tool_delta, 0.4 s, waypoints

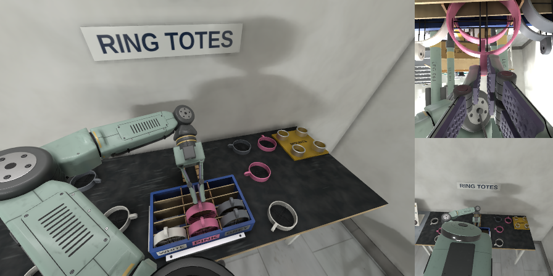R -25 403 228, 24 49 -84, 97 -5 25, 7. Base. Head -13 40. Camera 554, 0 64 77, 100 0 0

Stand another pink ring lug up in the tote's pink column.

R525499514500501500493 B500500500
